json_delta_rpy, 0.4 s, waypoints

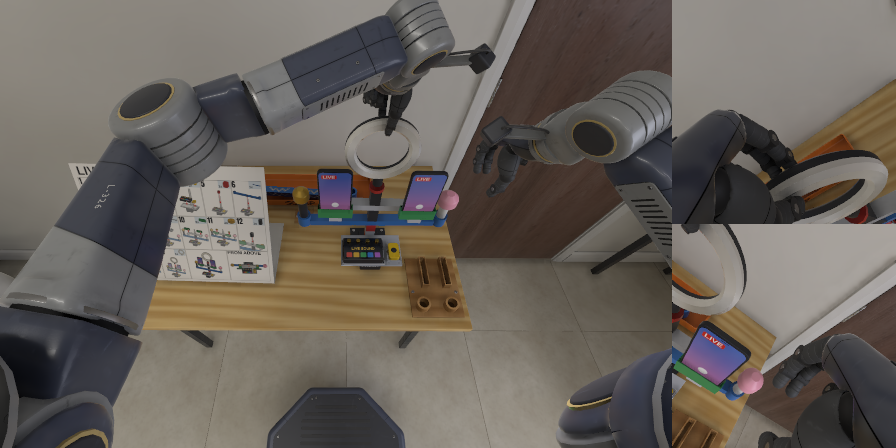R 478 -273 408, 0 0 -100, 100 -1 0, 40, tips 15 19 124, 24 75 125, 6 74 125, -10 40 66, -22 39 59. L 599 -103 435, 1 3 -100, -100 -1 -1, 16, tips 15 -30 124, 24 -61 126, 6 -62 125, -10 -43 56, -22 -42 51. Base. Head 0 55. Camera 108 -3 802, 57 0 -82, 0 -100 0

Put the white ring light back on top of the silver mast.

{"right": {"position": {"x": -0.8, "y": 0.1, "z": 0.2}, "thumb": {"thumb_x": 0.1, "thumb_y": 0.0, "thumb_z": 0.0}, "index": {"index_x": 0.5, "index_y": 0.3, "index_z": -0.1}, "middle": {"middle_x": -0.1, "middle_y": -0.4, "middle_z": -0.1}, "ring": {"ring_x": -0.1, "ring_y": 0.0, "ring_z": -0.3}, "little": {"little_x": 0.4, "little_y": 0.5, "little_z": -0.3}}, "left": {"position": {"x": -1.0, "y": -0.1, "z": 0.3}, "rotation": {"roll": 0.0, "pitch": -0.1, "yaw": 0.0}, "grip": 0.20, "thumb": {"thumb_x": 0.0, "thumb_y": 2.2, "thumb_z": 0.1}, "index": {"index_x": 0.1, "index_y": -2.3, "index_z": 0.2}, "middle": {"middle_x": 0.5, "middle_y": -1.3, "middle_z": 0.3}, "ring": {"ring_x": -0.1, "ring_y": 0.6, "ring_z": 0.2}, "little": {"little_x": 0.5, "little_y": 0.5, "little_z": 0.3}}}
